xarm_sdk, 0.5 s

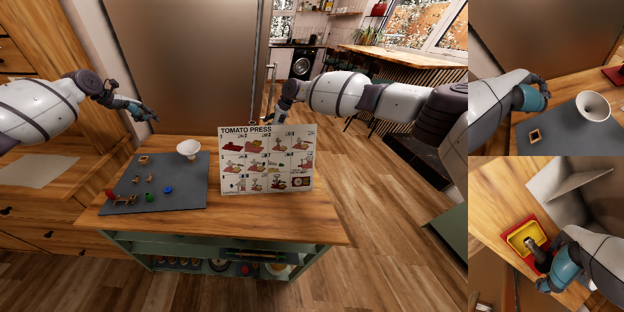R 927 -308 148, 72 31 -61, -68 20 -70, 46, tips 22 14 153, 21 107 154, 8 54 93. L 917 282 219, -20 -33 -92, -97 18 15, 0, tips 45 -95 117, 41 -136 150, 7 -50 80. Base. Head -10 41. Camera 215 -14 594, 74 -13 -66, -17 -99 0
right.set_servo_cartesian([926.7, -307.6, 148.3, -131.1, 20.9, -84.0])
right.set_gripper_position(331)
right.move_thumb(21.6, 14.0, 153.2)
right.move_index(20.6, 107.1, 154.1)
right.move_middle(8.4, 54.3, 92.6)
left.set_servo_cartesian([917.1, 282.3, 219.1, 170.7, -21.2, -97.0])
left.set_gripper_position(0)
left.move_thumb(44.6, -95.4, 116.6)
left.move_index(40.6, -135.9, 149.8)
left.move_middle(7.2, -49.6, 80.5)
base.move(0.0, 0.0, 0.0)
head.move(-9.6, 40.9)

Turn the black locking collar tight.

right.set_servo_cartesian([907.7, -301.6, 149.0, -131.1, 21.0, -83.9])
right.set_gripper_position(307)
right.move_thumb(21.5, 13.7, 153.1)
right.move_index(21.9, 98.7, 154.7)
right.move_middle(8.4, 54.3, 92.7)
left.set_servo_cartesian([916.7, 282.1, 219.4, 170.7, -21.2, -97.0])
left.move_thumb(44.4, -95.7, 117.1)
left.move_index(40.4, -135.2, 149.6)
left.move_middle(7.3, -49.6, 80.4)
base.move(0.0, -0.1, 0.0)
